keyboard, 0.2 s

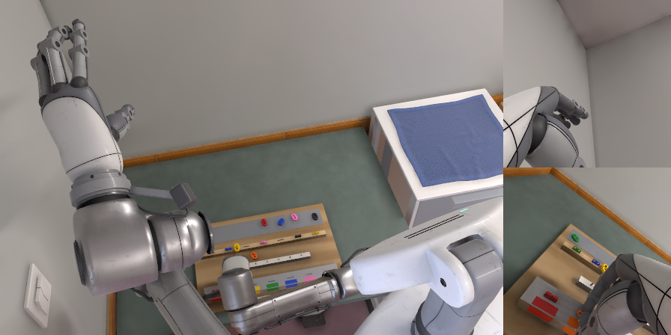R -134 1195 608, 0 100 0, -10 0 100, 0, tips 18 43 122, 19 58 123, 7 48 70, -11 45 62. L -214 383 492, -4 17 99, 37 92 -14, 104, tips 9 10 133, 25 -112 135, 6 -113 135, -11 -113 131. Base. Camera 1235, -6 76 65, 100 8 0

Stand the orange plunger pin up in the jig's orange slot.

-
